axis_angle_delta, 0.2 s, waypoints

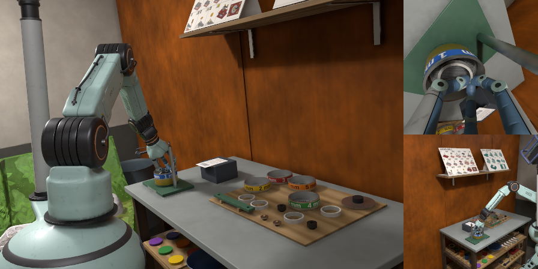R 424 510 69, 42 12 -90, 86 26 44, 0, tips 0 -9 146, 6 4 145, -6 4 145. Base. Camera -178 -878 498, 48 86 -19, 85 -50 -12

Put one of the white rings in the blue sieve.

position: 0.0 0.0 0.1; rotation: 0.23 0.97 0.04 0.4; gripper: 0.2; thumb: 0.0 -0.2 0.0; index: 0.2 0.1 0.0; middle: -0.2 0.1 0.0
base: -0.1 0.0 0.0
